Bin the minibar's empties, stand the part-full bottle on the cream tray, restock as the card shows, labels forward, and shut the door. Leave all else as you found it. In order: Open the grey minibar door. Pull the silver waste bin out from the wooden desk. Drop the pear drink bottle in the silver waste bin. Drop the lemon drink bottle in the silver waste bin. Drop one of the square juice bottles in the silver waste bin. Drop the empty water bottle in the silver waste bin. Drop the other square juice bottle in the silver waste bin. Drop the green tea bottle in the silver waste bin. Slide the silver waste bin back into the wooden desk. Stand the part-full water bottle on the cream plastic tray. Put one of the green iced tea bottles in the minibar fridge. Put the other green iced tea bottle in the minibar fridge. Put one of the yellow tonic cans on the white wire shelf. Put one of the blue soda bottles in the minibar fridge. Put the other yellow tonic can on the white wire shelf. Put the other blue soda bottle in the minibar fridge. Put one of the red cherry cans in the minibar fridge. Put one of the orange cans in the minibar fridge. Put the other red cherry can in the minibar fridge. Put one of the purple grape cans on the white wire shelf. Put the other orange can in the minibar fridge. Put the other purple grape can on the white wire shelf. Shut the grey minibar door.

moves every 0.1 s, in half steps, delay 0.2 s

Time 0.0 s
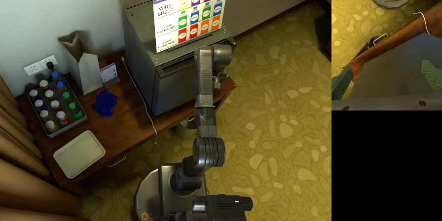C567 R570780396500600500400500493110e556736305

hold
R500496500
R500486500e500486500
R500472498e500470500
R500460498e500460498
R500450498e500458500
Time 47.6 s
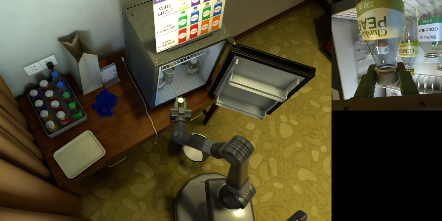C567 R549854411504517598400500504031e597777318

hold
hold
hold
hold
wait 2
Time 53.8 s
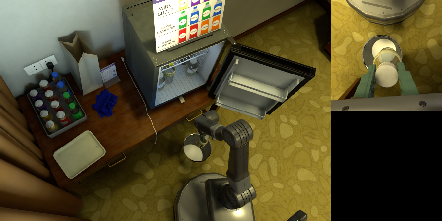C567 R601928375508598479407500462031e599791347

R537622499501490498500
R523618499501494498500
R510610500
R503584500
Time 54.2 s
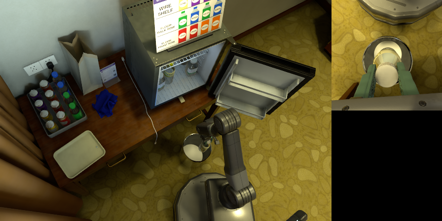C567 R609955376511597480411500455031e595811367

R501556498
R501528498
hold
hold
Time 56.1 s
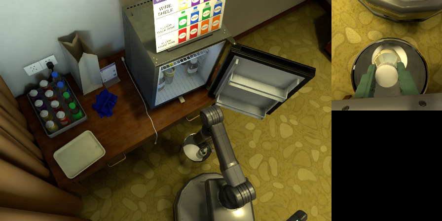C567 R611996373511597480411500454031e588848382

R503606495
R502602497
R501600498
R500596500
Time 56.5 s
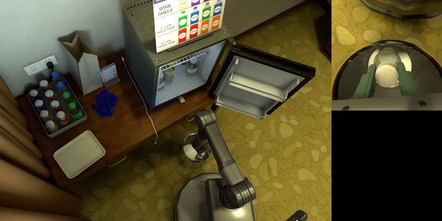C567 R612999371511597480411500454031e587872386

R500590500
R500572500
R500552500
R500536500
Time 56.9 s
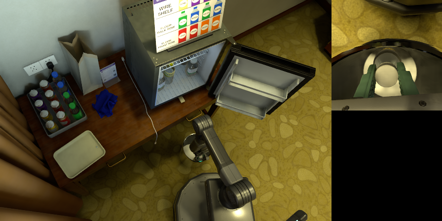C567 R612999371511597480411500454031e587891385

R500524500
R500510500
R500502500
hold
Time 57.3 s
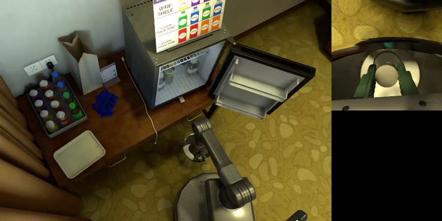C567 R612999371511597480411500454031e588897384

hold
R500498500500500500540
R500498500500500500540
R500498500502500501540
R500498500502500501540
R500498500500500500540
R500500500500500500526
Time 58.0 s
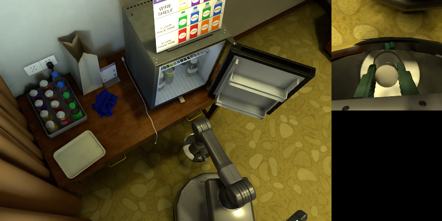C567 R612999371510598481411500454048e588897384

hold
hold
hold
hold
hold
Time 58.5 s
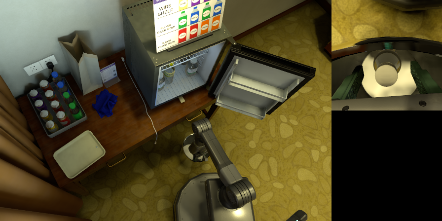C567 R612999371510598481411500454074e588897384

R499474502
R498448506499500502500
R498428506
R500418500
R501400496
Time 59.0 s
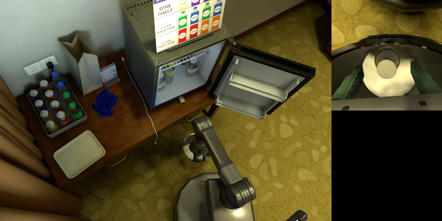C567 R612999372510598480411500454074e588888385

R502386497498498499500
R502380504498496499500
R500378510498494499500
R497376518500492500500
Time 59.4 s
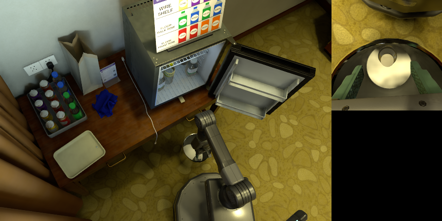C567 R612999372510597480412500453074e587864386

R493374524500490500500
R487374525498490499500
R482374522498492499500
R477374518498492499500
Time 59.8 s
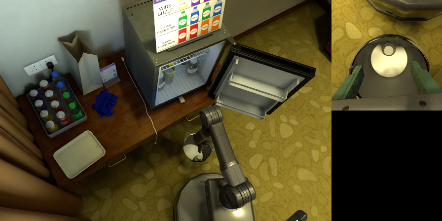C567 R610985377512597481415500447074e589837379

R472374515498492499500
R467376516502492501500
R465378519507492505500
R464378524510492507500
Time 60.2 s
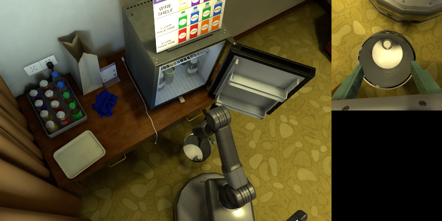C567 R604958381513597482418500442074e591812366

R464378526510492510500
R467378530512490511500
R465378532515488513500
R463380535519488515500
